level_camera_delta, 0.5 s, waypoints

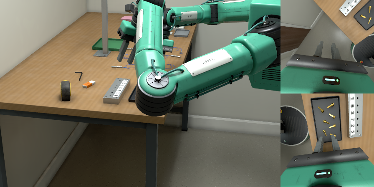R 65 646 1778, -17 93 -32, -98 -13 15, 27. L -45 501 1465, -38 92 7, 87 33 37, 28. Camera 1534, 0 39 92, 100 -1 0

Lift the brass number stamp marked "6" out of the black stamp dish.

R498468541435519516499 L560596609473494475491
